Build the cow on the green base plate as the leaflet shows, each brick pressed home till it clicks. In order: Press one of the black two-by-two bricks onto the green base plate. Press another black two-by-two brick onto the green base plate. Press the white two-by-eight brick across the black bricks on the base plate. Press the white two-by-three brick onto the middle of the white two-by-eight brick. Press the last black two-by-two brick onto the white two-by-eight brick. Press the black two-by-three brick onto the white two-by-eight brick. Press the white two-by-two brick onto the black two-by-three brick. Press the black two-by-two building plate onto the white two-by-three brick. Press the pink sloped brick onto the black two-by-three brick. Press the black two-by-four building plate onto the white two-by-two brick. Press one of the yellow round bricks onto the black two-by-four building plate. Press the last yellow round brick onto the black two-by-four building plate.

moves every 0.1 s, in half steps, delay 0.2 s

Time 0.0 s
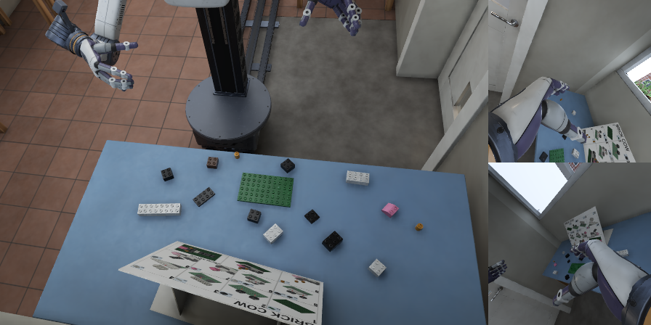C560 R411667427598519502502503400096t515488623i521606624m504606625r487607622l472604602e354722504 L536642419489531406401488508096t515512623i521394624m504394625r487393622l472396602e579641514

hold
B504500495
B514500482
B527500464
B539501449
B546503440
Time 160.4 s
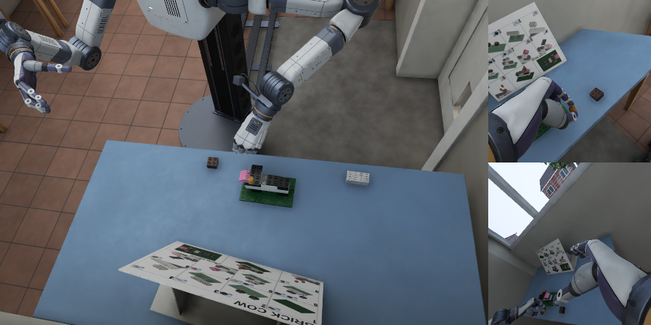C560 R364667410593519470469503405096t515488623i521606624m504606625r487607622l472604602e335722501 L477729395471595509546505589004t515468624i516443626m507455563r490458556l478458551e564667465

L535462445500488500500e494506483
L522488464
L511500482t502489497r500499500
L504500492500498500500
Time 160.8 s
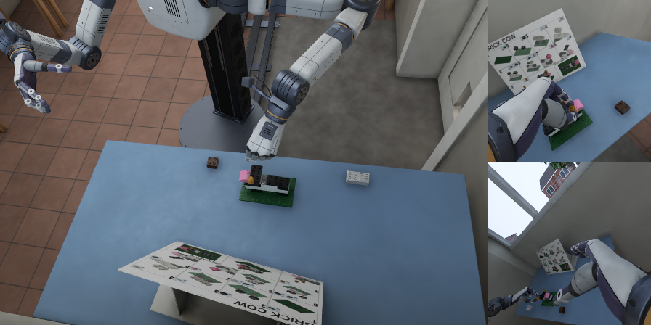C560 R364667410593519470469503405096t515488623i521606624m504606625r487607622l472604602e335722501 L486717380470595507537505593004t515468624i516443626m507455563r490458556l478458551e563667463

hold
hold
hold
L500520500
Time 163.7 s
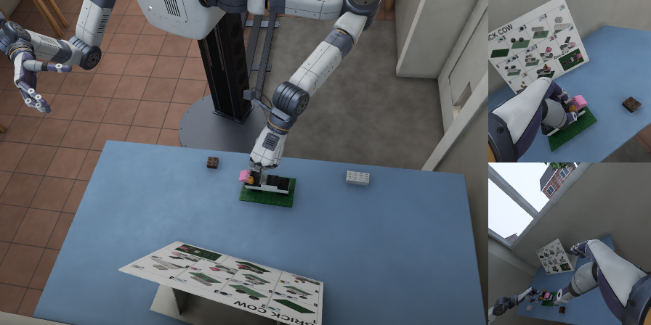C560 R364667410593519470469503405096t515488623i521606624m504606625r487607622l472604602e335722501 L487725378472596506536505593004t516468624i516443626m507455563r490457556l478458551e563665460

hold
L500504500t500494498i501505498
L500500500t500499500i500500501
L500500500t500502500i500498500
Lt500504500i499496500
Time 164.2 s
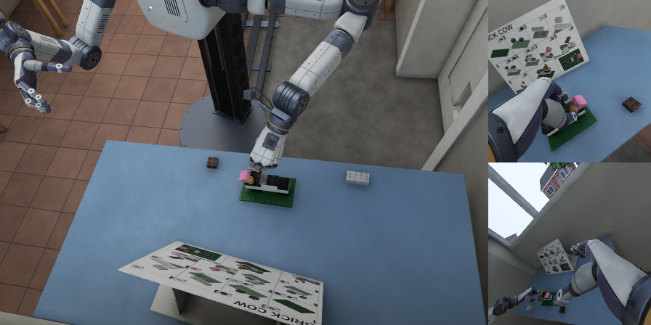C560 R364667410593519470469503405096t515488623i521606624m504606625r487607622l472604602e335722501 L487725378472596506536505593005t516469624i516443626m507455563r490457556l478458551e563665460

L501498502t500505500i499492499m500500502r500501502l500501501
Lm500503504r500500504l501502505
Lt500499500m500500505r500501504l500501504
Lt499498500i500499500m500502505r500503504l501502504
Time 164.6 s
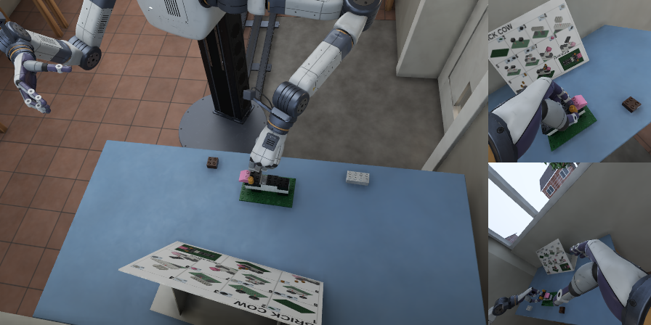C560 R364668410593519470469503405096t515488623i521606624m504606625r487607622l472604602e335722501 L487725378472596506535504593011t516473624i515438626m507455563r490457557l478458551e563665460

Lm499500507r500503504l500501504
Li500501500r500501505l501501504
L500496500t500506500i500495500m500499504l500500503
L502482499t500518500i500483500e499510504
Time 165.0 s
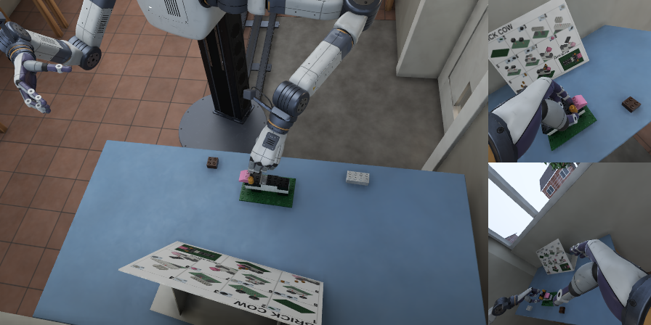C560 R364667410593519470469503405096t515488623i521606624m504606625r487607622l472604602e335722501 L487725378472596506535504593012t515472624i515434626m507457570r490460562l479461556e563665460

L507464502i500483500
L532450509t500512500
L559448515
L578454519
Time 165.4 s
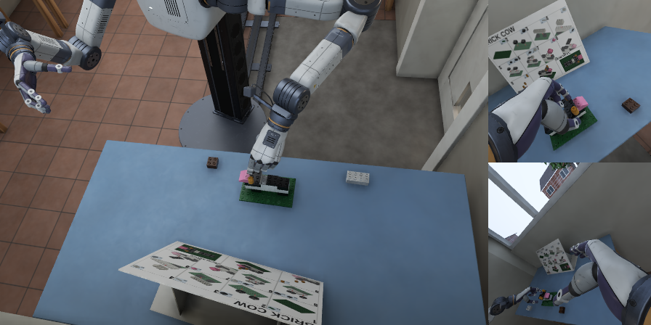C560 R364668410593519470469503405096t515488623i521606624m504606625r487607622l472604602e335722501 L488721378472596506535504593033t515486625i515420626m507456574r490460566l478461559e563667462

L583460522e504520564
L567472518
L546482512
L523492505
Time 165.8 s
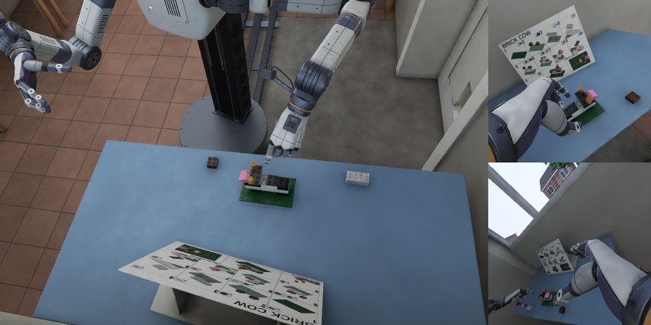C560 R364667410593519470469503405096t515488623i521606624m504606625r487607622l472604602e335722501 L503711382472596506535505593039t515491624i515416626m507456574r490460566l478461559e564670474

hold
hold
hold
L500500500
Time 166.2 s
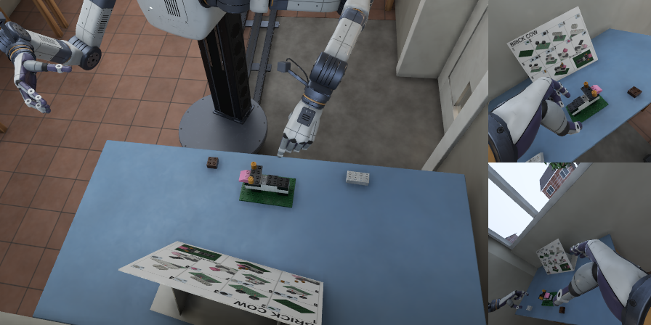C560 R364667410593519470469503405096t515488623i521606624m504606625r487607622l472604602e335722501 L509708384471596506535504593039t515491624i515416626m507456574r490460566l478461559e564671479

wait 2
L489504497497504497500t500494500i500504500
L477508495496510493500
L462512491492516488500i500504500
L451516491491520484500t500496500i500505500
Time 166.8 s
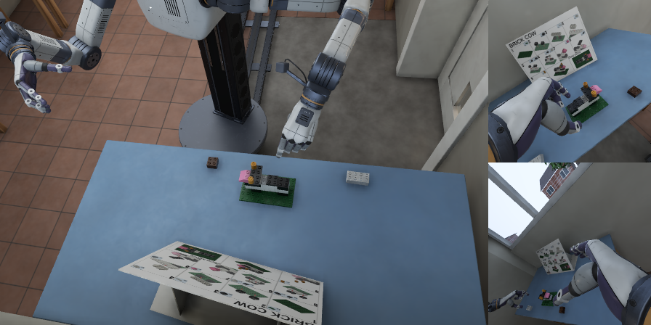C560 R364667410593519470469503405096t515488623i521606624m504606625r487607622l472604602e335722501 L507709384473596506538505593036t515488625i515418626m507456574r490460566l478461559e564671478

L443520491490524482500t500497500i500505500
L442520489488524483500t500497500i500505500
L444518489488524483500t500496500i500506500e494490449
L447518492491524484500t500496500i500506500e492494450
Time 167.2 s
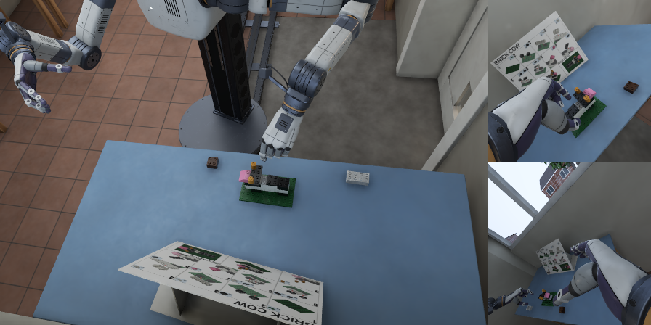C560 R364667410593519470469503405096t515488623i521606624m504606625r487607622l472604602e335722501 L497713381485599502552506585028t515483625i515424626m507456574r490460566l478461559e564668470

L458518493492518488500t500496500i500506500
L473520496496510493500t500496500i500506500
L489512499497504497500t500495500i500506500
L498504501t500495500i500506500
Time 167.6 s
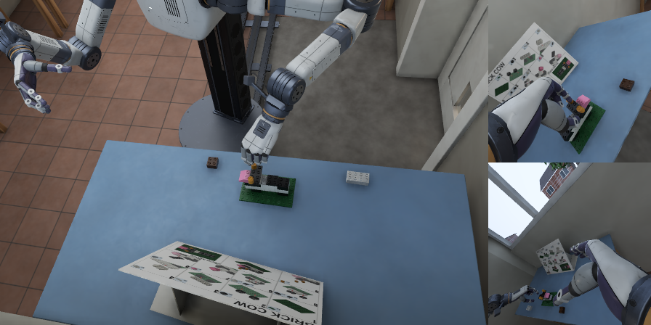C560 R364668410593520470469503405096t515488623i521606624m504606625r487607622l472604602e335722501 L488717379496600497565505576020t515479625i515431626m507456574r490460566l478461559e563666460

Lt500495500i500506500
Lt500495500i501507500
Lt500495500i501507500
Lt500495500
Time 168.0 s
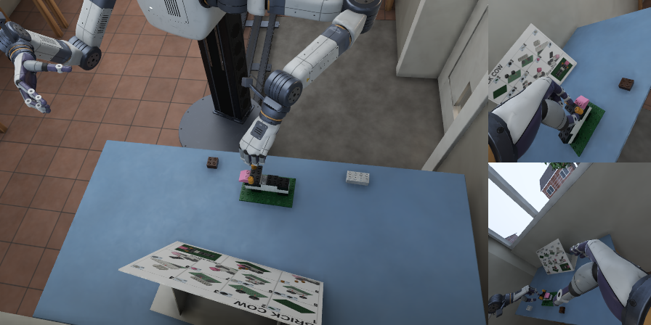C560 R364667410593519470469503405096t515488623i521606624m504606625r487607622l472604602e335722501 L487718379496600496565505575011t515473625i515438626m507456574r490460566l478461559e562665458

Lt500495500
Lt500495500
Lt500495500
L499506498t500496498i500504498
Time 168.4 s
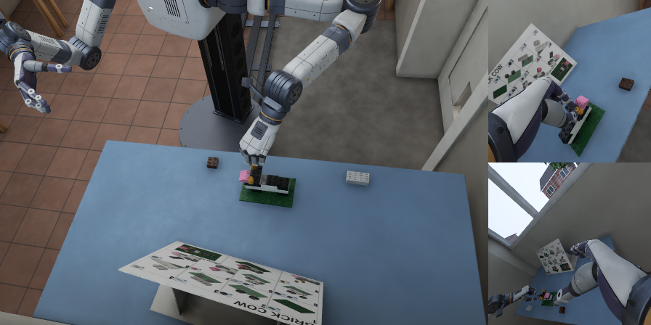C560 R364667410593519470469503405096t515488623i521606624m504606625r487607622l472604602e335722501 L487718379496600496565505575002t515467625i516444626m507456574r490460566l478461559e562665458

L499512496t500498500i500500499
L499512496i500499500
L499510498
L500506500
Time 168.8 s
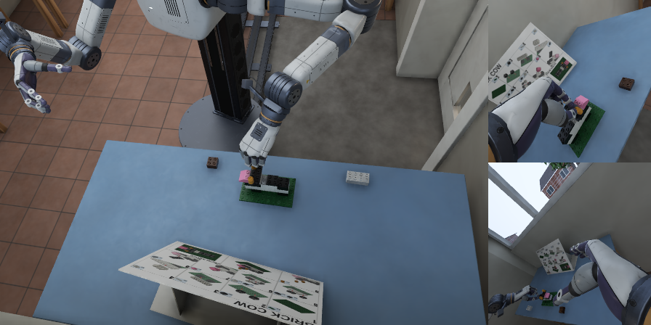C560 R364667410593519470469503405096t515488623i521606624m504606625r487607622l472604602e335722501 L487719379496600496565505575000t515463624i517447625m507456574r490460566l478461559e562665458

L500504500
hold
hold
hold
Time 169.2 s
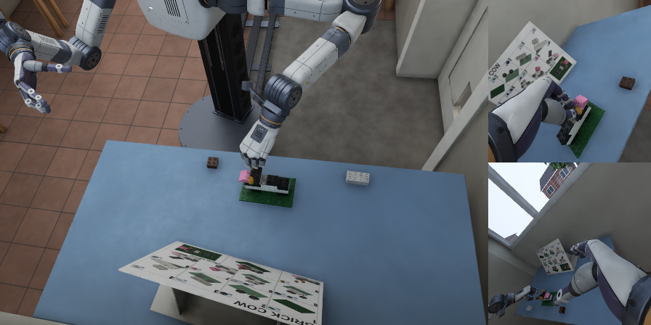C560 R364667410593519470469503405096t515488623i521606624m504606625r487607622l472604602e335722501 L487720379496600496565505575000t515463625i516444625m507456574r490460566l478461559e562665457

L500504500
L500506500
L500508500
L500508500
L500508500
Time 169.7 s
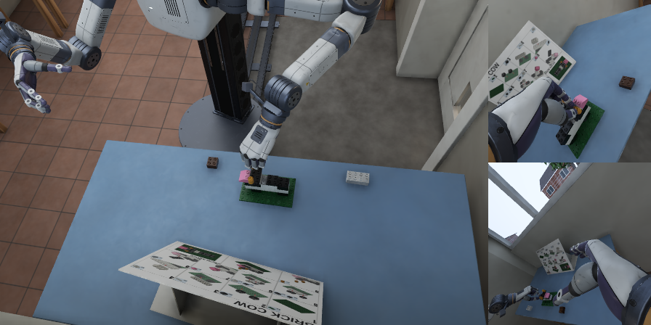C560 R364667410593519470469503405096t515488623i521606624m504606625r487607622l472604602e335722501 L487721379496600496565505575000t515463625i516444625m507456574r490460566l478461559e562665457

L500508500t500499500
hold
hold
hold
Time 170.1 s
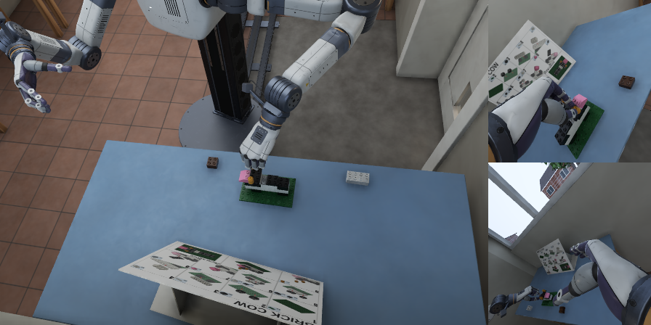C560 R364667410593519470469503405096t515488623i521606624m504606625r487607622l472604602e335722501 L487722379496600496565506575000t515463625i516444625m507456574r490460566l478461559e562665457

Lt500498499
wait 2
Lt500498499
hold
L500506500t500497499
L500508500i499501500
L502510499i500504499
Lt501493498i501508497m500500498r500500498l501500498
Lm500500497r500500497
Lm500500497l501500497
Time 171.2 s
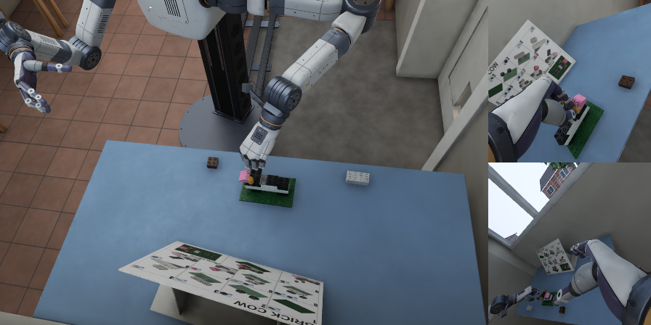C560 R364667410593519470469503405096t515488623i521606624m504606625r487607622l472604602e335722501 L487723379496600496565506575000t514463624i516443626m507456574r490460566l478461559e562664457

Lm500500497r500500497
Lm500500497r500500497l500500498
Lm500500497l500499498
Lr500499498
Ll500499499
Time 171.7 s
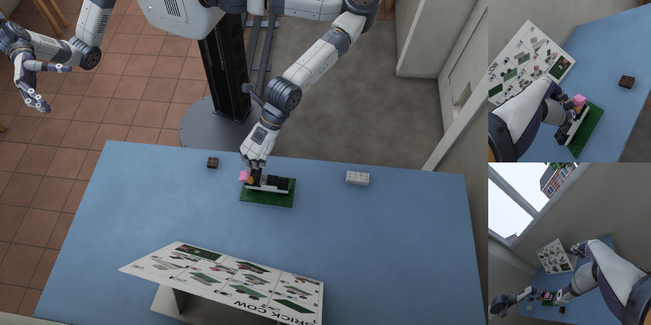C560 R364667410593519470469503405096t515488623i521606624m504606625r487607622l472604602e335722501 L487723379496600496565506575000t514463624i516444625m507456570r490460562l479461556e562664457

Lt501495499i501505499
L502504499t500498500i500502500r500500501
L502502499t500501500i500499500r500501501l500501501
L500500500t500503500i500497500
L500496500t500506500i499495500
L500492500t500518500i499482499m500500502r500500502l500500502
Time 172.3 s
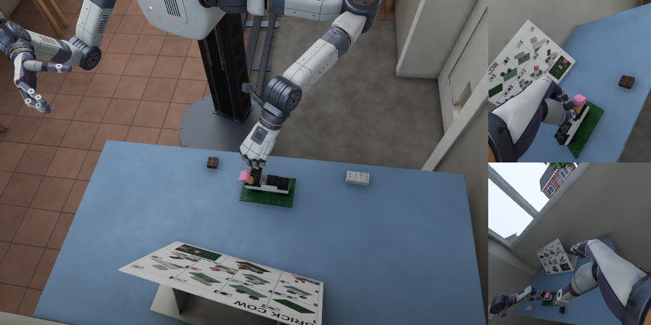C560 R364667410593519470469503405096t515488623i521606624m504606625r487607622l472604602e335722501 L487722379496600496565506575000t514463624i516443626m507456567r491459560l479460554e562664457

L499486498t501526500i499474500m500500505r500500503
L500474500t501520500i500479500m500500505r500499503
L504460501m499500504r500500502l500500502
L530450507r500500502e505516530
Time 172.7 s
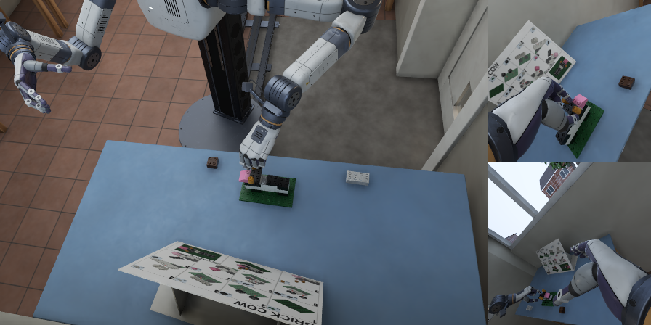C560 R364667410593519470469503405096t515488623i521606624m504606625r487607622l472604602e335722501 L487721379496600496565505575023t514480625i515426625m507456570r491460562l478461556e562664457

L557448513
L578456519m500500501l501500501
L585468523r499500501l501500501
L571480519
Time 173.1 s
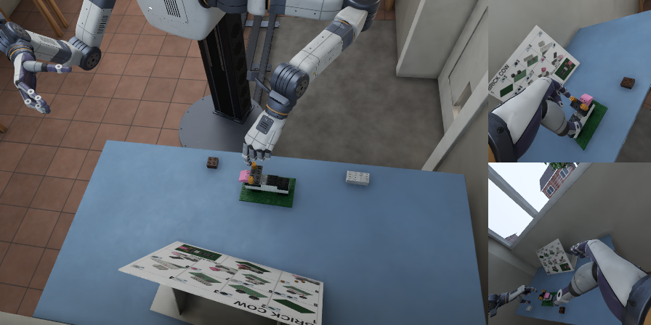C560 R364668410593519470469503405096t515488623i521606624m504606625r487607622l472604602e335722501 L491713380496600496565505576039t515490624i515416626m506456574r491460565l478461558e563667463

L550488511
L525494505
L509498501
hold
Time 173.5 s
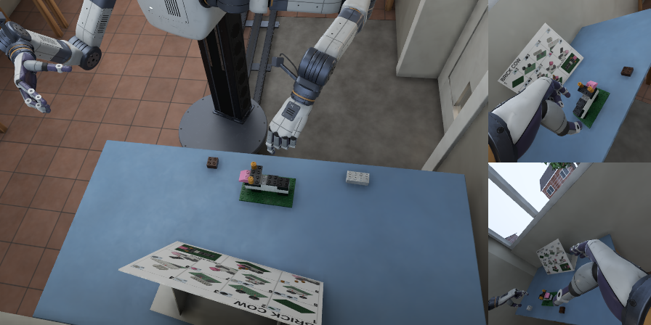C560 R364667410593519470469503405096t515488623i521606624m504606625r487607622l472604602e335722501 L508706384496600496565506575039t515491624i515416626m506456574r490460566l479461559e564669475

hold
hold
hold
hold
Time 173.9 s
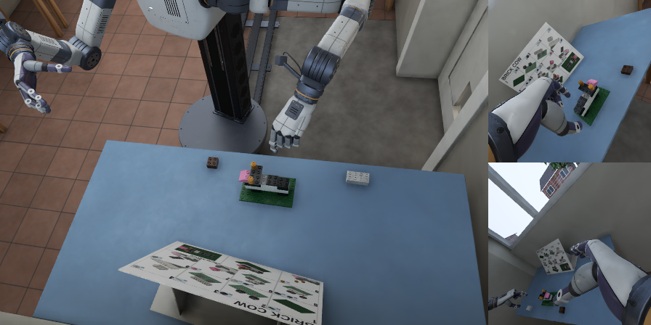C560 R364667410593519470469503405096t515488623i521606624m504606625r487607622l472604602e335722501 L509706384496600496565505575039t515491624i515416626m506456574r490460566l479461559e565669475

hold
hold
hold
hold
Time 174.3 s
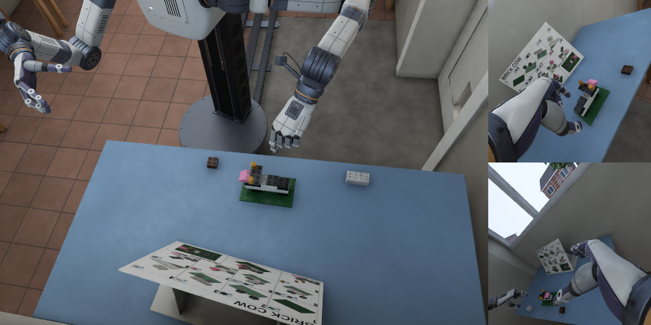C560 R364667410593519470469503405096t515488623i521606624m504606625r487607622l472604602e335722501 L509706384496600496565505575039t515491624i515416626m506456574r490460566l479461559e565669475

done
